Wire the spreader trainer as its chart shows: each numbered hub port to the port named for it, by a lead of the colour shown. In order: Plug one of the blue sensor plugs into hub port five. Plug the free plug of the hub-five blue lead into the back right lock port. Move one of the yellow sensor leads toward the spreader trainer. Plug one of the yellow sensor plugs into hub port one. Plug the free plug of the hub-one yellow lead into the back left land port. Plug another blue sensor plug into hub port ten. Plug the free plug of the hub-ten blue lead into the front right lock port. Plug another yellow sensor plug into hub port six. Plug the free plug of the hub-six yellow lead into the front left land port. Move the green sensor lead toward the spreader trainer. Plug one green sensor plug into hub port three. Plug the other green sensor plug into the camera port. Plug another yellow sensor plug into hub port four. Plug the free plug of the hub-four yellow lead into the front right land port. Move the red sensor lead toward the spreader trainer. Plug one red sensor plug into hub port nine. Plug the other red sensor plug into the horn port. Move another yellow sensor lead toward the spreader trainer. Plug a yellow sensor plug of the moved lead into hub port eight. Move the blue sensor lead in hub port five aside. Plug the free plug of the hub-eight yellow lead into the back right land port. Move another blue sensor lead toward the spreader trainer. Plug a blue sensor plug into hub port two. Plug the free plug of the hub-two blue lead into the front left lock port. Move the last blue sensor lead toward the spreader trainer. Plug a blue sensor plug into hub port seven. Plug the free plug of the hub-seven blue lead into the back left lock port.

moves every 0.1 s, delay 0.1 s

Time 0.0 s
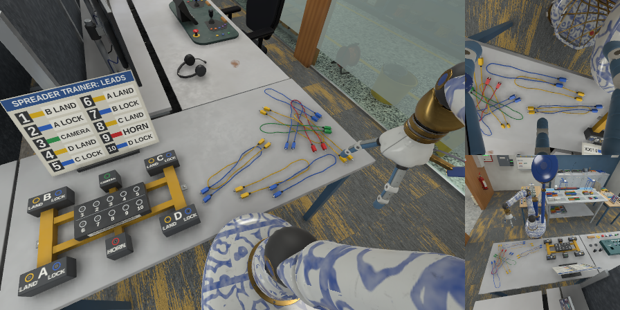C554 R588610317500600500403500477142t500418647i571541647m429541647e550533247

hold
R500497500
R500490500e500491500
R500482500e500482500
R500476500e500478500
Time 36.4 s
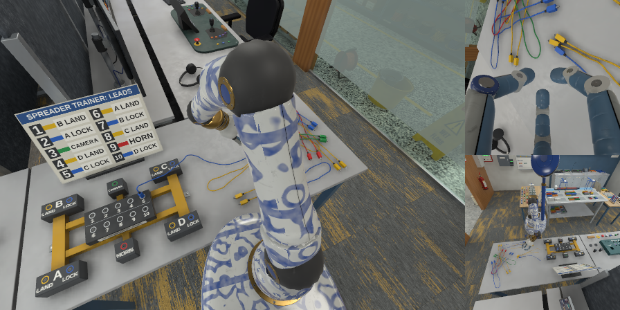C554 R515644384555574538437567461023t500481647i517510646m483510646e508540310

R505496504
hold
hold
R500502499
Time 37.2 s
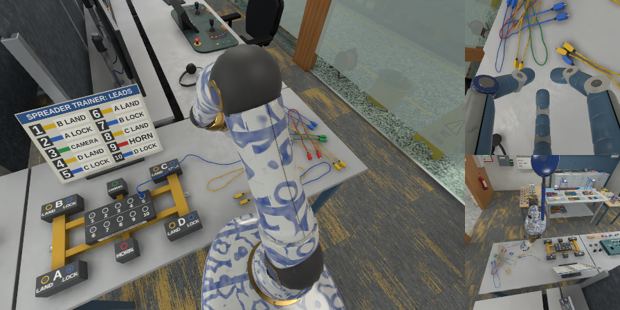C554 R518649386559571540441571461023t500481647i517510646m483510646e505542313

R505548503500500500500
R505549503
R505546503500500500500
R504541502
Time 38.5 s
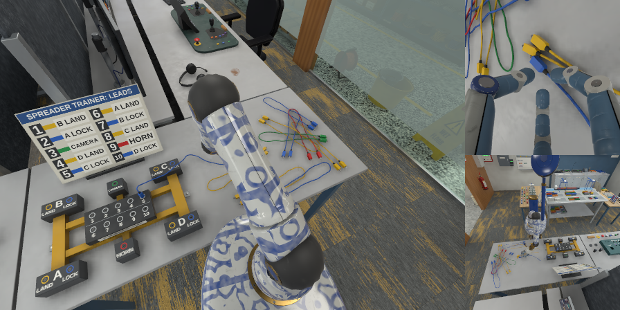C554 R522683389559571539441571461023t500481647i517510646m483510646e492565331

R514508513
R510509509
R507511505501500501500
R504511503
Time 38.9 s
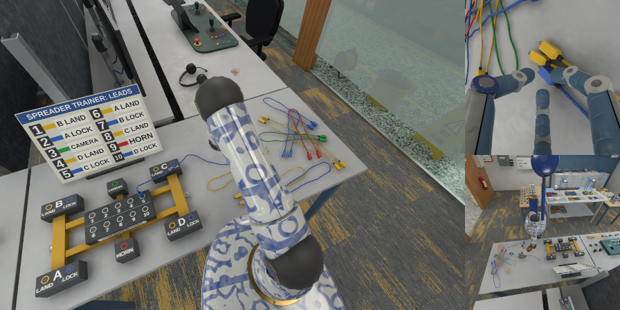C554 R527686395560571538441571461023t500481647i517510646m483510646e494569335

R502509501500500500500
R501506500
Rm500501501
Ri502505502m500503501
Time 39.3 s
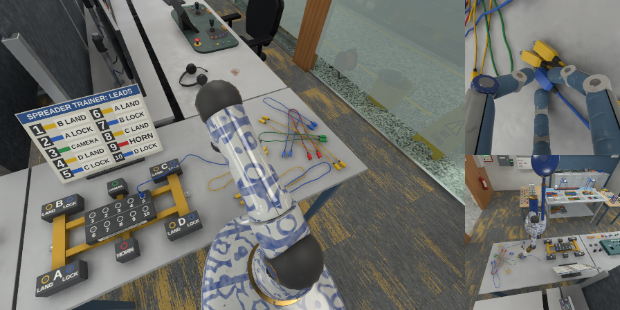C554 R528690395559571538441571461021t500481647i516506645m483508645e494572337

Ri502506503m500504502
Rt500503500i500504502m502502501
Rt500505500i497502502m504501501
Rt500505500i497501501m504500501
Rt500505500i496501501m504500501
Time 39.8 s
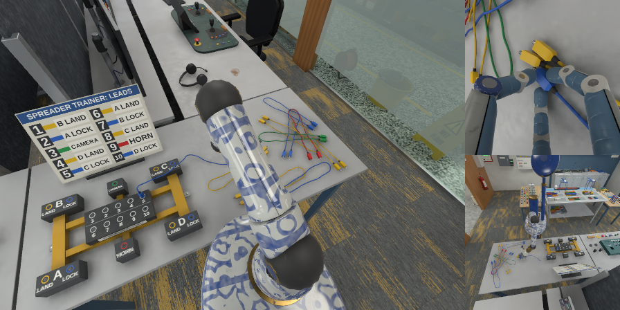C554 R528690395559571538441571461015t500484647i515505646m485506646e494572337

Rt500505500i496501501m505500501
Rt500505500i500504501m500503500
Rt500505500
Rt500504498i493500498m508498497
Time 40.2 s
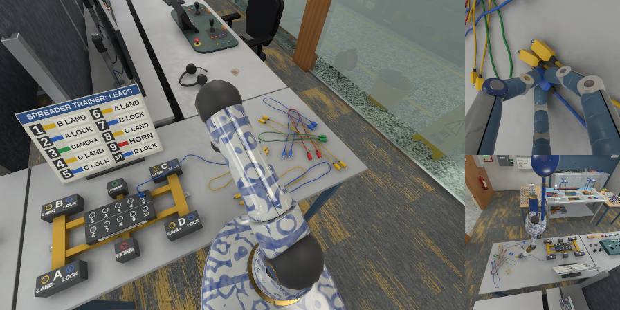C554 R529690395559571538441571461010t500489647i513504646m487505647e494572337

Rt500506496i489498496m511496495
Rt500505497i491498497m510496497
R501501501t500506497i490498496m510496496
R501493501t500506497i489498496m511496495
R501485501t500507496i488497495m512495494
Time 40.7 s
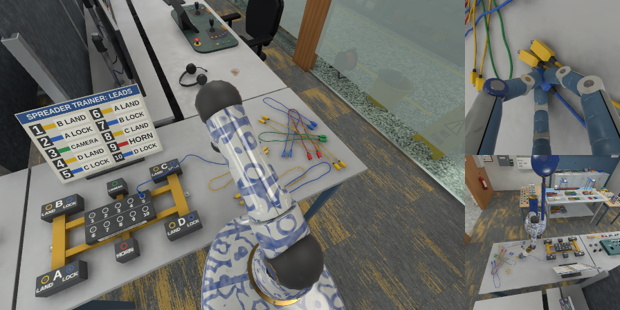C554 R529690395559571538441571461007t500491646i513503646m488504647e494572337

R500480501t500506497i487496494m513495493
R500480500t500506497i486495493m515494492
R500481500t500506496i485495492m516493491
R500482500t500507496i484494491
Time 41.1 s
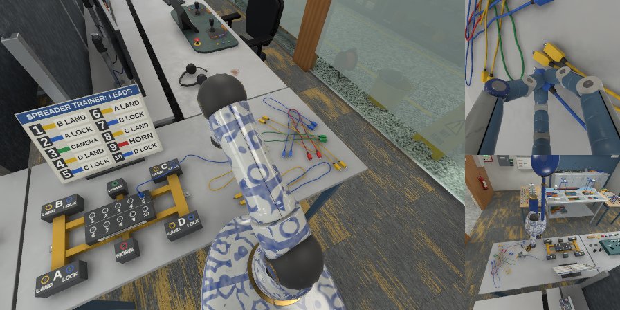C554 R529683396559571539441571461005t500494644i512503646m488504647e496566334

R500489500i483494491m517493490
hold
hold
hold
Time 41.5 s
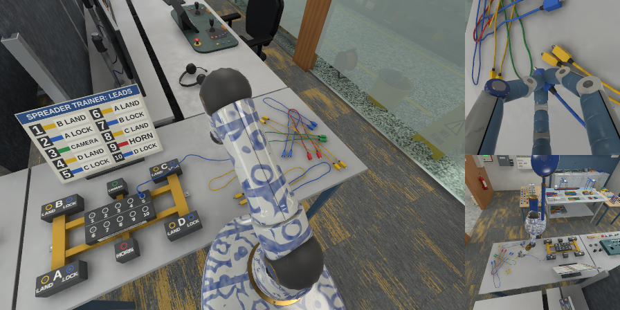C554 R529678396559571539441571461004t500494644i512503646m489504647e497563332

R495493498502502504500
R490485497504504508500
R486477495506505512500
R483473494506507514500
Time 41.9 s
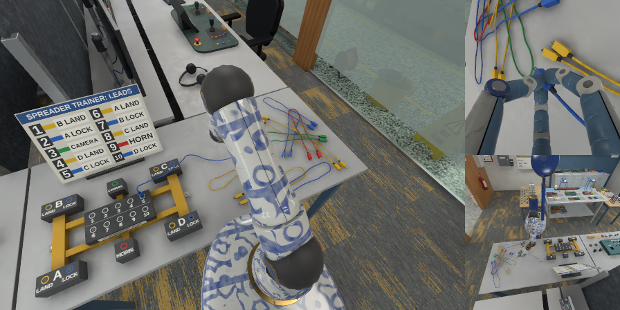C554 R526675395556573539436568465004t500494644i512503646m489504647e499559330

R481471494506508516500
R480470494505509516500
R479471494505509516500
R478474494504509516500
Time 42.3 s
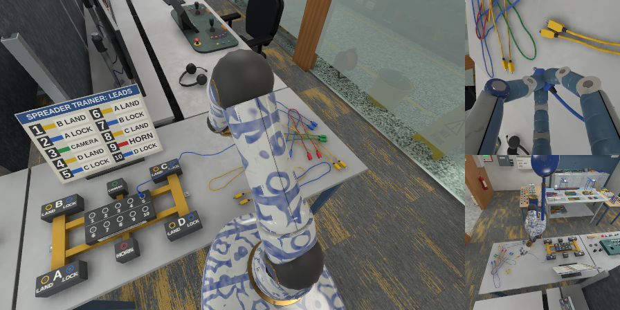C554 R518663392543580541419554479004t500494644i512503646m489504647e505547321

R476477494504509516500
R474479493503510516500
R472482492502510516500
R472484491502510516500
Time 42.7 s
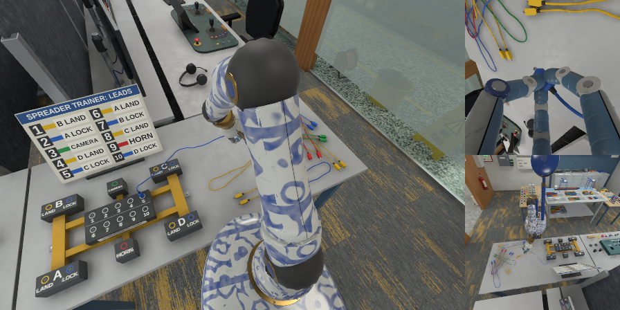C554 R507653389530586541406535495004t500495644i512503646m489504647e511540312

R471487491502510516500
R470488491501510516500
R469490491501510517500
R468492491501510517500
